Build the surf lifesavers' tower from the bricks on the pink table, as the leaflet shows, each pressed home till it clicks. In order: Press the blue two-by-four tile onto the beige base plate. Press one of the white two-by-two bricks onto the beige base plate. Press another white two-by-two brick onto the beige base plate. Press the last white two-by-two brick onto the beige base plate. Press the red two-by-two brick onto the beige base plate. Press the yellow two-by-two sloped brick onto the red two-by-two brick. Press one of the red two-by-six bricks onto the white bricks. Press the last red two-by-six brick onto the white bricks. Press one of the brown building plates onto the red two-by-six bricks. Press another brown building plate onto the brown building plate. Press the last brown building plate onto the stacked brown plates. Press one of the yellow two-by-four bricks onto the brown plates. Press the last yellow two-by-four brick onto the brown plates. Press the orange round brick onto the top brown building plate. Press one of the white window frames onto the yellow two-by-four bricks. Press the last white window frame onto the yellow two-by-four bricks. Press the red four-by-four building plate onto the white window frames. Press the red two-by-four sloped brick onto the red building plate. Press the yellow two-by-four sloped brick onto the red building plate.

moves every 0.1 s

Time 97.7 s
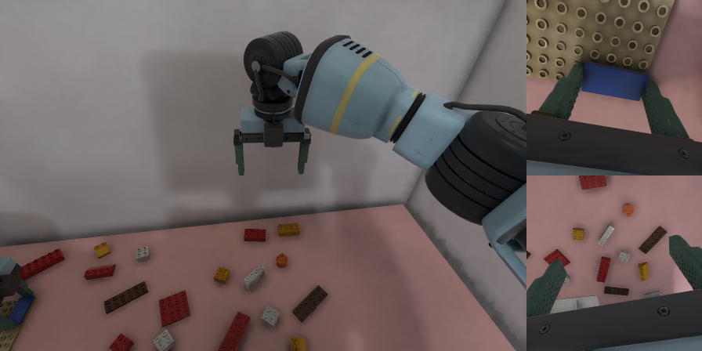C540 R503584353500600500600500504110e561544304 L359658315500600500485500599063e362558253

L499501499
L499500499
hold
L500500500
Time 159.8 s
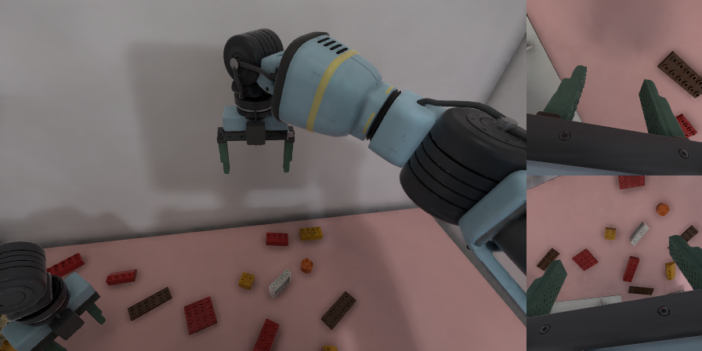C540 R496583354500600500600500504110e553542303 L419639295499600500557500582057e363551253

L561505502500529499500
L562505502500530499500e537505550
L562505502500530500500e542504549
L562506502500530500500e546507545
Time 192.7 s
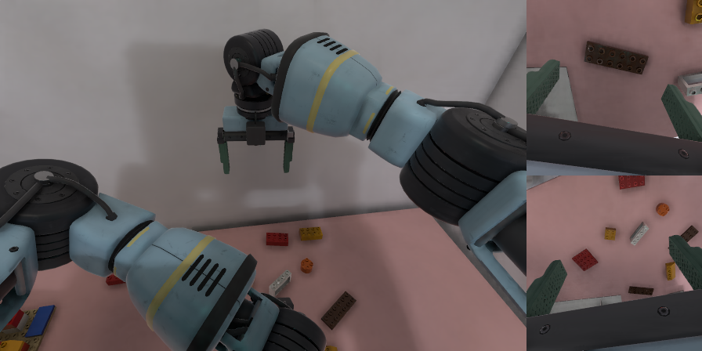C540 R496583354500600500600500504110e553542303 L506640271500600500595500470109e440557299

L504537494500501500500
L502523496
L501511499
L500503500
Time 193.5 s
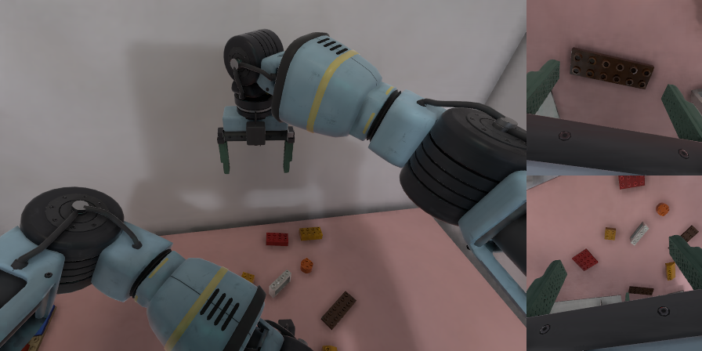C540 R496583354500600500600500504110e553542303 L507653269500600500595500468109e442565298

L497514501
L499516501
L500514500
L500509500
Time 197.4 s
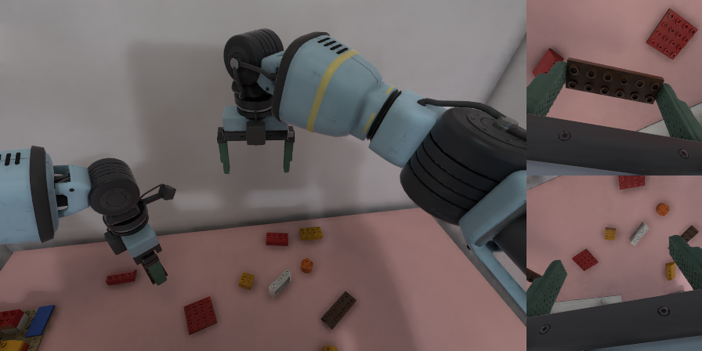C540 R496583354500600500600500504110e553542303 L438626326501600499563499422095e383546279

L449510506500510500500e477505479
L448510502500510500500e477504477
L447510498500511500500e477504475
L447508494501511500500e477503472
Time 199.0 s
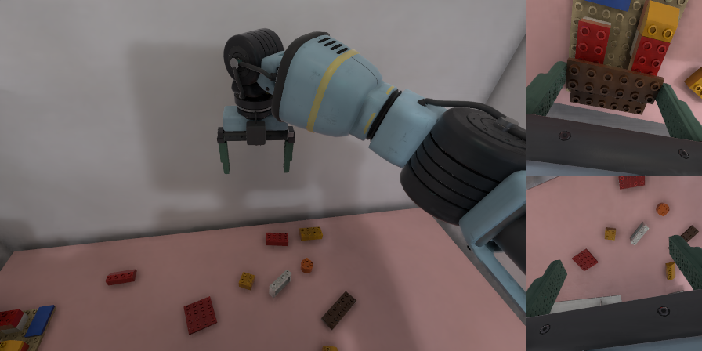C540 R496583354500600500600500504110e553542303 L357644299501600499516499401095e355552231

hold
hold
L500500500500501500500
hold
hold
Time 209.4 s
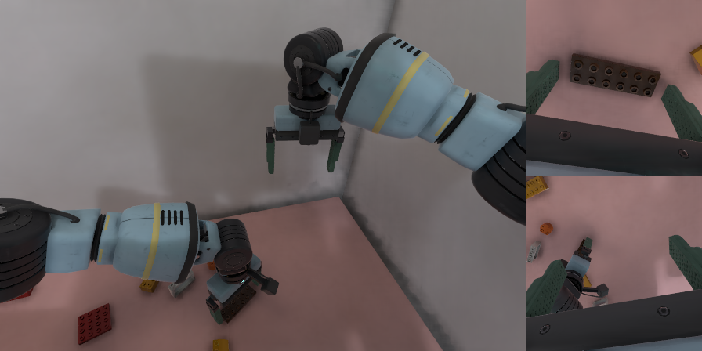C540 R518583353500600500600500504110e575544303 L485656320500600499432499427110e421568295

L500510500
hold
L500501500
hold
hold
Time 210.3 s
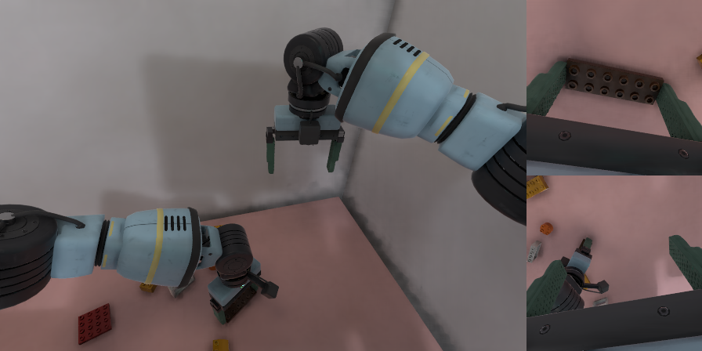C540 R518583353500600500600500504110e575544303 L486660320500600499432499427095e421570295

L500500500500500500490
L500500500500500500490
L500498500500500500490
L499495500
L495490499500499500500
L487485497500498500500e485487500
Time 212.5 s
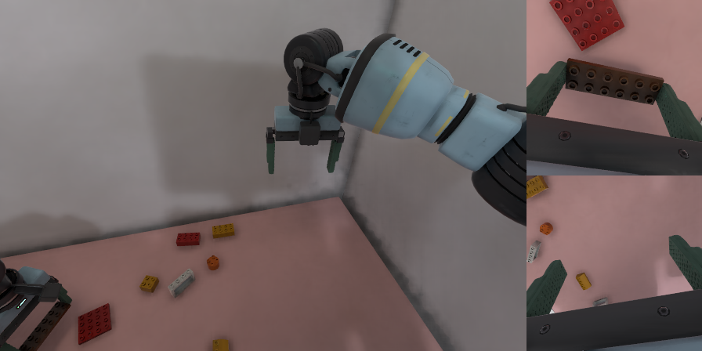C540 R518583353500600500600500504110e575544303 L387644300501600499480500402095e357552240

L436499487500490500500
L437500487500490501500
L436499487500490501500
L436498487500490500500
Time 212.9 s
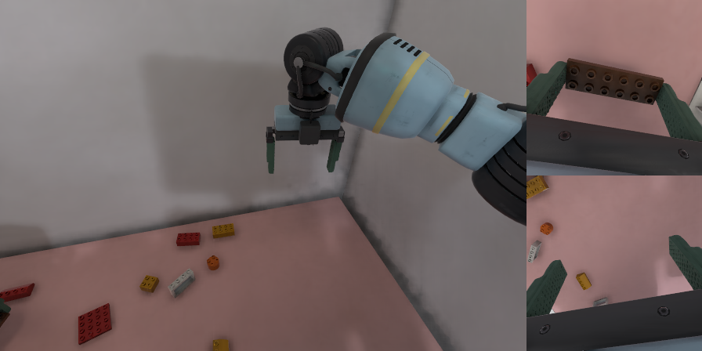C540 R518582353500600500600500504110e575544303 L360644295500600500495500400095e355552227

L437498487500490500500
L436499488500490501500
L437499488500490501500
L436499487500489500500
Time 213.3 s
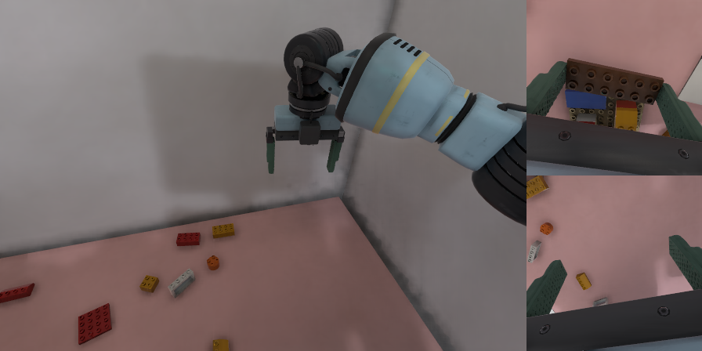C540 R518582353500600500600500504110e575544303 L333643290501600500510500401095e354552225

L441500488500490501500
L448501490501492501500e503503520
L461502493500494501500
L474502496500496501500
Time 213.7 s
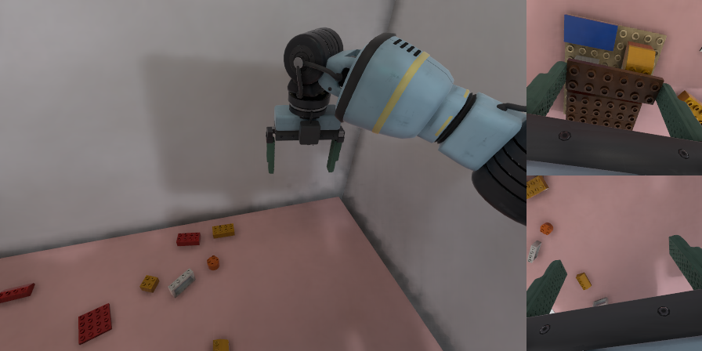C540 R518583354500600500600500504110e575544303 L311643285501600500523500403095e356554233

L488503498
L495501499
hold
L500500500500499500500
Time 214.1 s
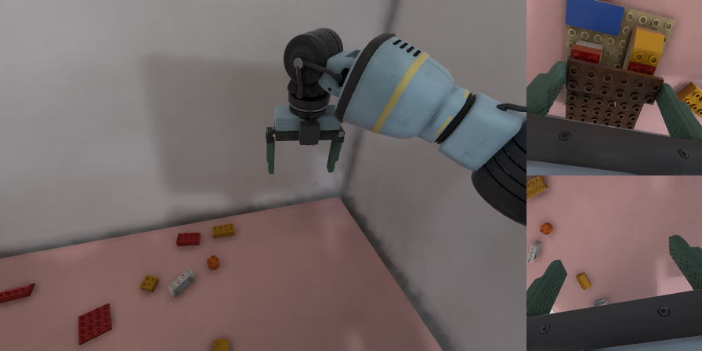C540 R518583354500600500600500504110e575544303 L307644284500600500524500403095e356556235

hold
hold
L502503502
L503505504499500500500
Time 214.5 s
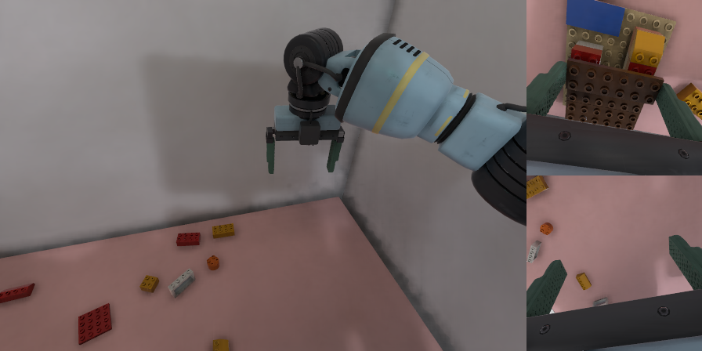C540 R518583354500600500600500504110e575544303 L308645285500600500525500403095e356556235

L502508504
L500510502
L498508501
L497504500
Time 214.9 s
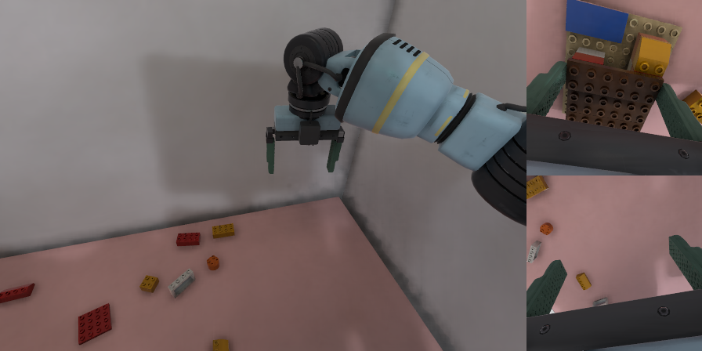C540 R518583353500600500600500504110e575544303 L308648286500600499525499403095e358558239

L498502498
L500502497
L500502499
L499504502
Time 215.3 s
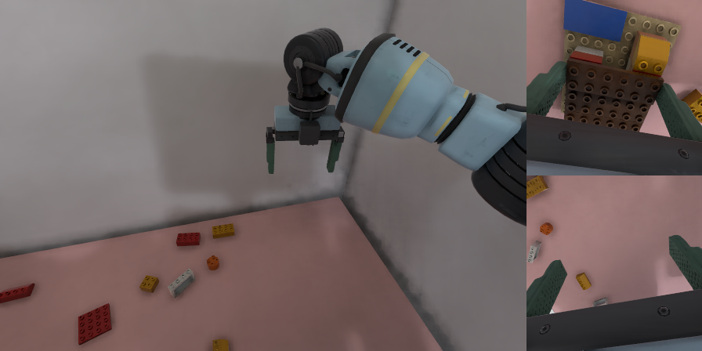C540 R518583353500600500600500504110e575544303 L308648285500600499525499403095e357558239

L498510502
L499517501
L500517500498500500500
L501514500497500500500
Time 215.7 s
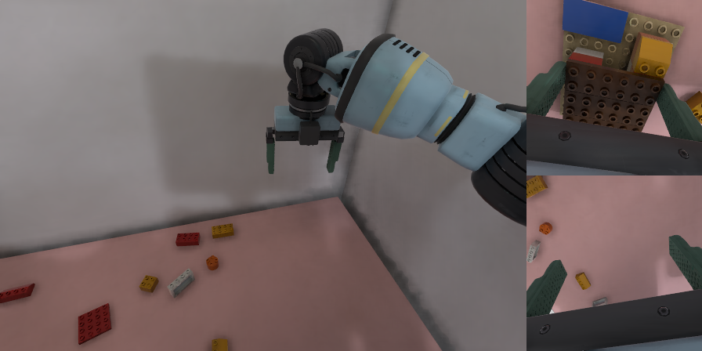C540 R518583354500600500600500504110e574544303 L306650286500600498525498403095e358561242

L501512499500500500500
L501511500504500501500
L501506500
L501500500499500500500
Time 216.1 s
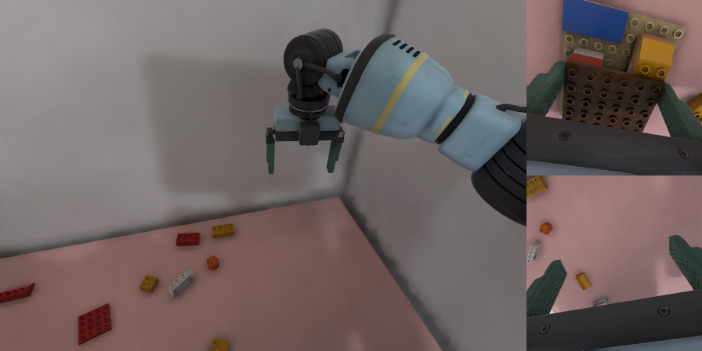C540 R518583354500600500600500504110e574544303 L307650286499600500525500403095e357559239

L501499500
hold
hold
hold
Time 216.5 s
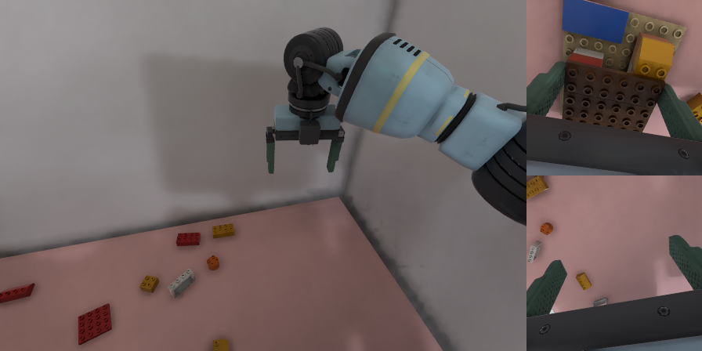C540 R518582353500600500600500504110e575544303 L308650286500600499525499403095e358559239

hold
L500500500500500500510
hold
hold
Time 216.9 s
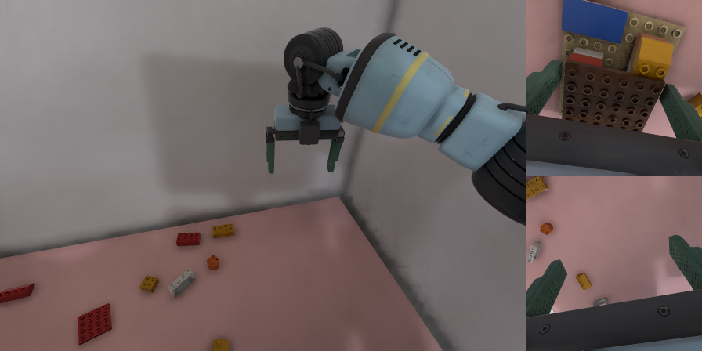C540 R518583354500600500600500504110e575544303 L308650286500600499525499403105e358559239

hold
R499500501
R493501504 L500498500
R485501507 L500495500
R474501511 L500491500
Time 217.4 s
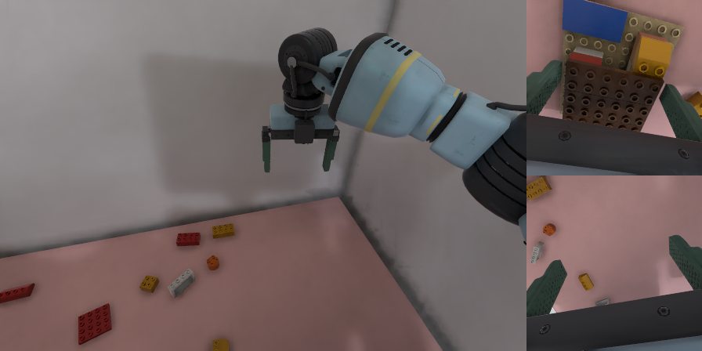C540 R515583355500600500600500504110e571544303 L308649285499600499525499403105e357558238

R468500515 L500488500500500499500
R471501514 L500487500500498499500
R480501510 L500488500501496500500
R490500505 L501491500501495500500
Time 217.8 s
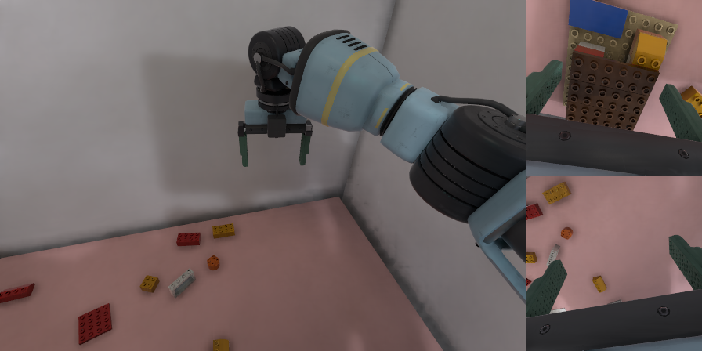C540 R504583360500600500600500504110e554542303 L308644286500600500528500404105e357556235

L501495500501495500500
L500498500
hold
hold
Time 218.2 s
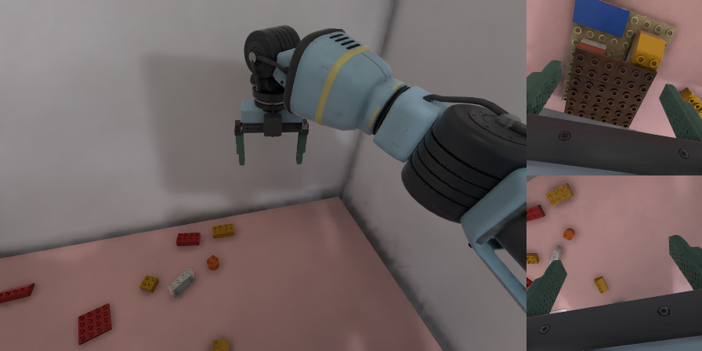C540 R503583361500600500600500504110e553541303 L308642286500600500532500405105e356555234

hold
B501498498
B502492492
B504483484
B506475478
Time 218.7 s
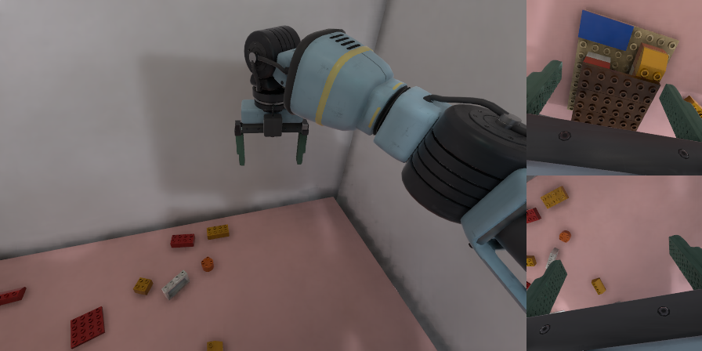C540 R503583361500600500600500504110e556541303 L308643286500600501532500405105e359555236

B507472475
R502501501 B507473476
B506478480
B504485486
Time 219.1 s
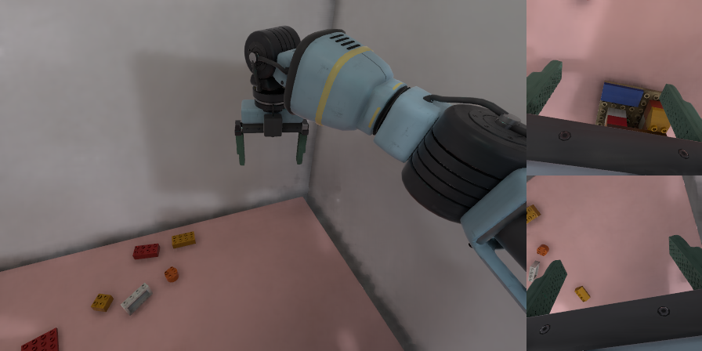C540 R503583361500600500600500504110e552541303 L308642285500600500532500405105e355555234

hold
hold
hold
hold
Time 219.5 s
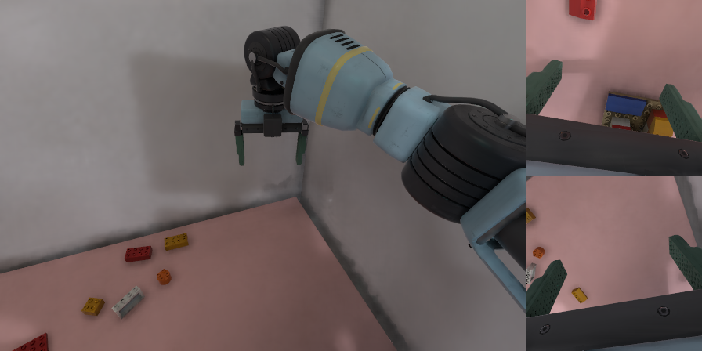C540 R503583361500600500600500504110e553542303 L308643286500600500532500405105e356555234

hold
hold
hold
hold
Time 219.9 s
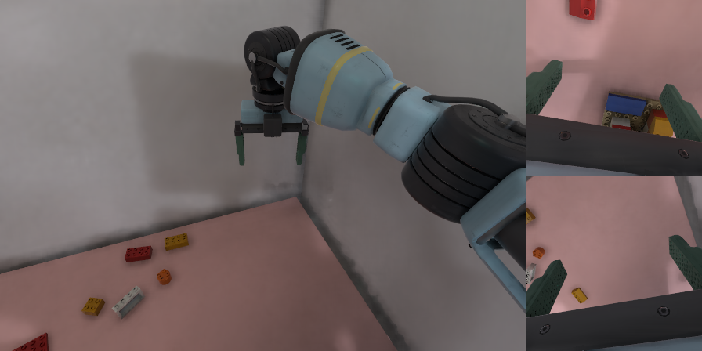C540 R503583361500600500600500504110e553541303 L308642286500600500532500405105e356555234

L506501504500498500485
L515501509500495500500
L528501517500490500500
L539501523500486500500
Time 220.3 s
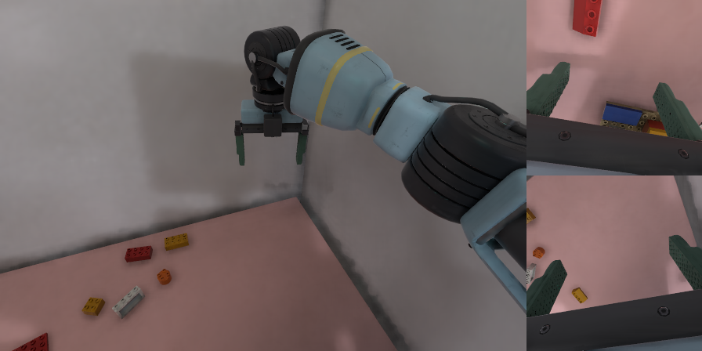C540 R503583361500600500600500504110e553541303 L314643289500600500539501408090e356554233

L548502529500484499500
L552502532500482499500
L553503532500482499500
L554503532500481500500e505497520
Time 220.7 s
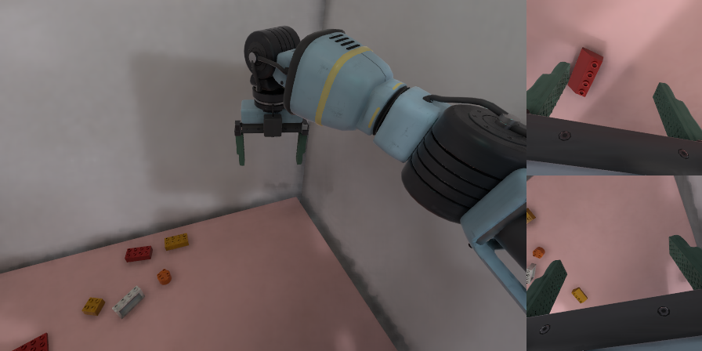C540 R503583361500600500600500504110e553541303 L336644302500600500561500421090e357554236

L554503533500481500500
L554502534500481499500
L554503532500481499500
L554503532500481499500
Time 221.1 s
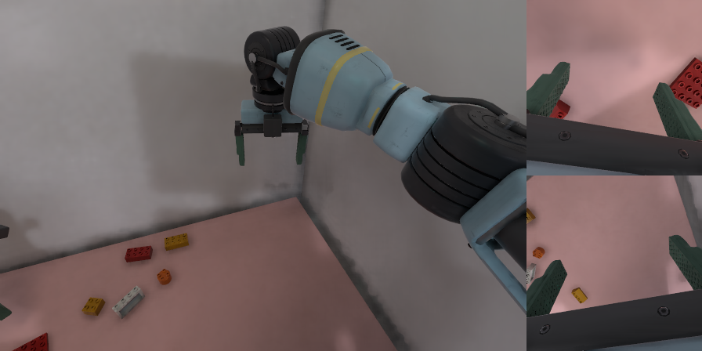C540 R503583361500600500600500504110e553542303 L356645315500600500579501438090e360554248

L555503532500481499500e517500536
L554502533500481499500e521498539
L554502533500481500500e524501538
L554502532500481500500e526506537
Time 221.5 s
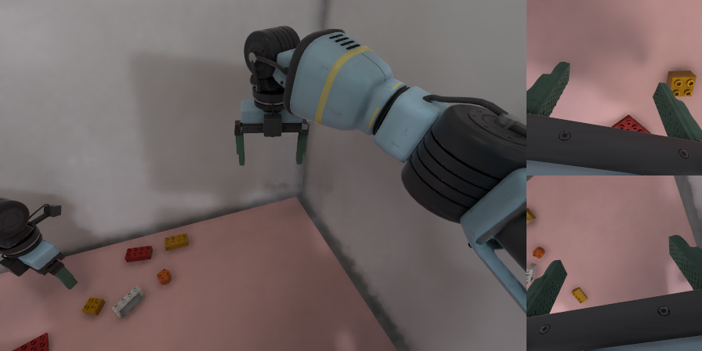C540 R503583361500600500600500504110e553541303 L379646329500600500593500462090e369554263

L554503532500482499500e530506537
L553503532500482499500
L554502533500481500500
L554503532500481500500
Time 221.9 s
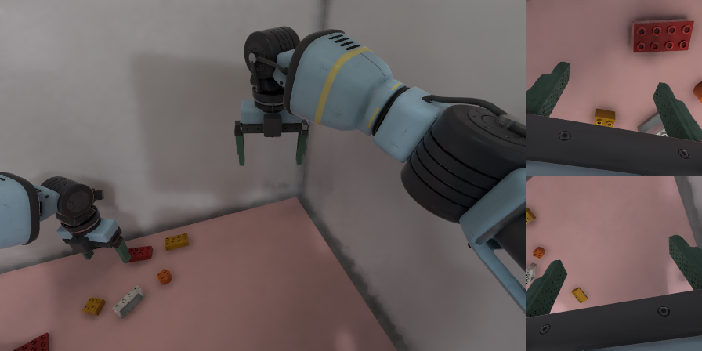C540 R503583361500600500600500504110e553542303 L405648344500600500600500493090e383557279

L554503533500482500500e545508531
L554502533500482500500e550509530
L550502530500483500500e551510525
L543502526501485499500
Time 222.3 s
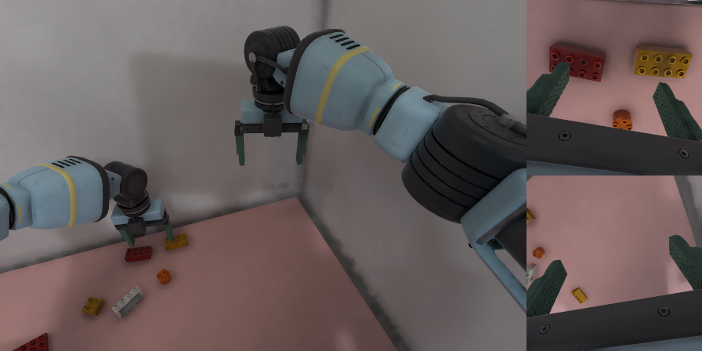C540 R503583361500600500600500504110e553541303 L427648357500600500598500519090e404561291

L532502519501489500500
L520501512500493500500
L509500506
L502500502501499500500
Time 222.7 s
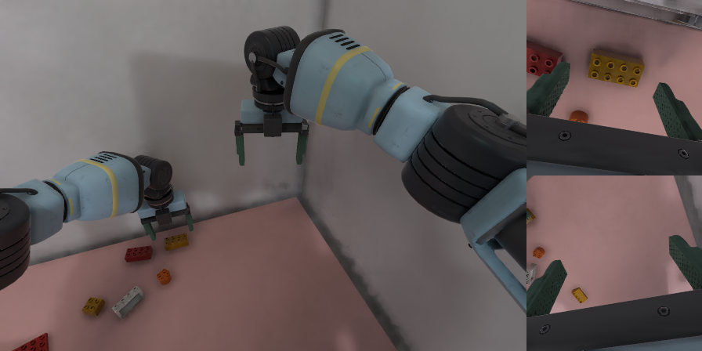C540 R503583361500600500600500504110e553541303 L437649363500600500595500531090e416564295

hold
L499500500
L500501500
L500505500499501500500
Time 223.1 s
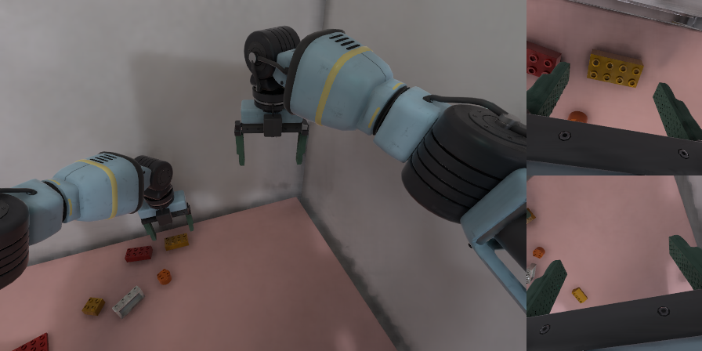C540 R503583361500600500600500504110e553541303 L437649363500600501595500531090e416564295

L500511499
L501517499499501500500
L500519500499500500500
L501516500
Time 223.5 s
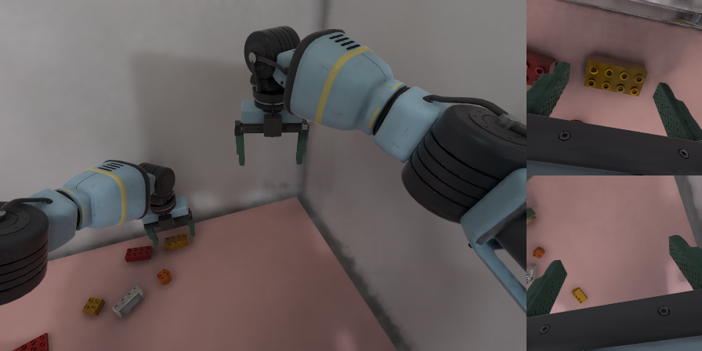C540 R503583361500600500600500504110e553541303 L437654363500600499596500530090e421570295

L500511500
hold
L499502500
hold
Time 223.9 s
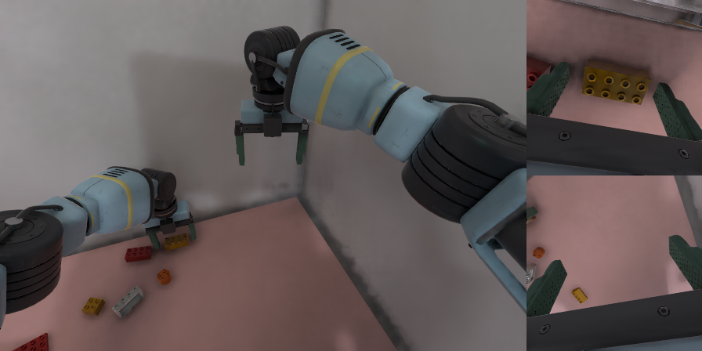C540 R503583361500600500600500504110e553541303 L437658363500600499595500530090e423572295

L500500500
L501500500500500500460
L500500500500500500460
L500500500500500500460
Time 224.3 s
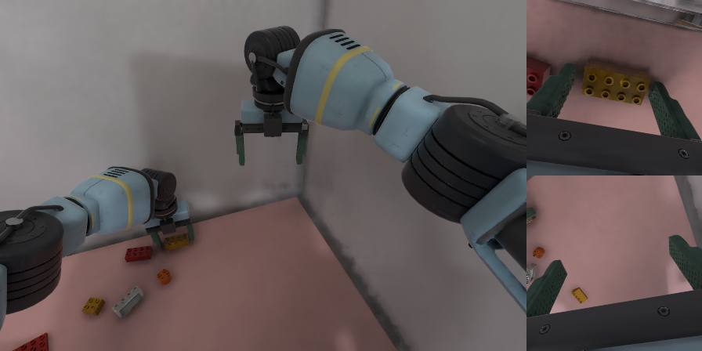C540 R503583361500600500600500504110e553541303 L437658363500600499595500530079e423572295

L500500500500500500460
L500500500500500500490
L500500500500500500490
L500499500500500500490
L500496500
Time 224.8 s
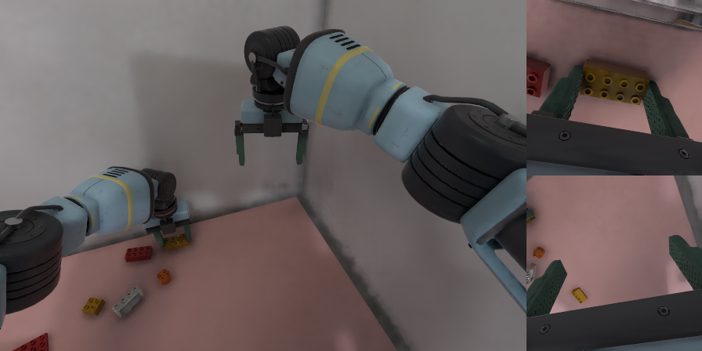C540 R503583361500600500600500504110e553541303 L437658363500600499595500530062e423572295

L499492500
L496486496500497500500
L491481489500494500500e467476497
L484478480500489500500
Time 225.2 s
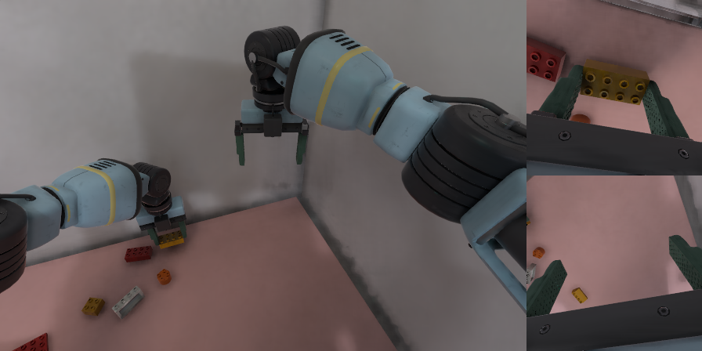C540 R503583361500600500600500504110e553541303 L435651360500600499593501536062e414566294

L478478473500485500500
L475481468500482499500
L473483466500480499500
L477488470500483500500
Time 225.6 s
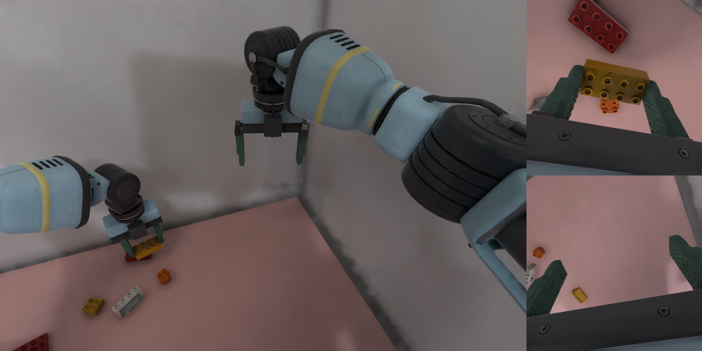C540 R503583361500600500600500504110e553542303 L424643347500600500580500559062e393555287

L484492480500488500500
L492496490499494500500e490493493
L497499496e497494497
hold
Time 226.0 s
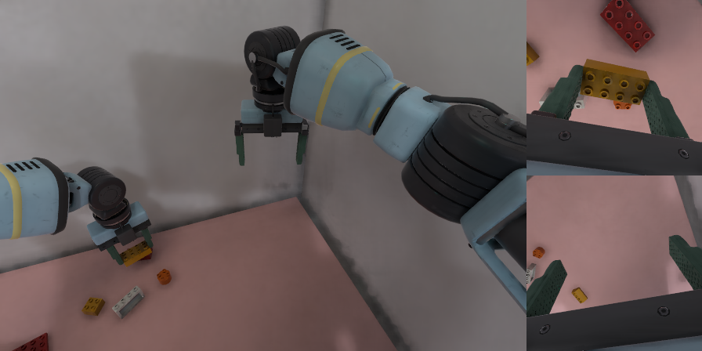C540 R503583361500600500600500504110e553541303 L421642343500600500576500565062e387552283

L500500500500500500500
L500500500
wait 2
B500504504
B500509510
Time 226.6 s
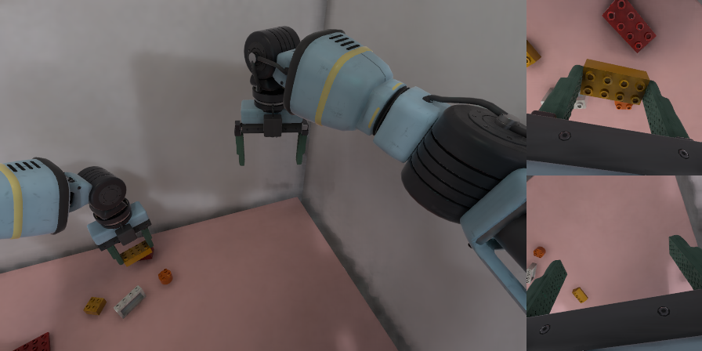C540 R503583361500600500600500504110e553542303 L421642343500600500576500565062e387551283

B500514516
B500519522
B499524527
B499528532
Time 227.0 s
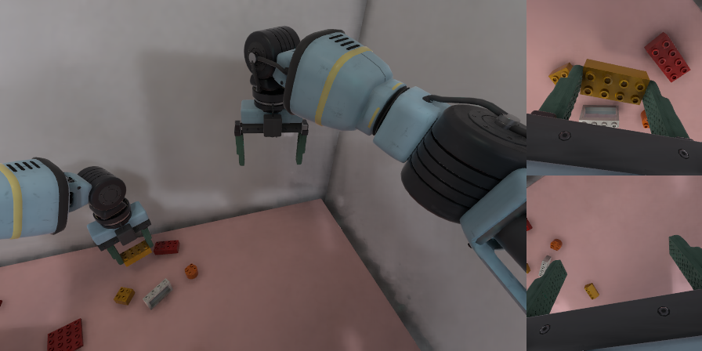C540 R503583361500600500600500504110e555541302 L421642343500600500576500565062e389551284

B499532535
B499534538
B499535540
B499536542
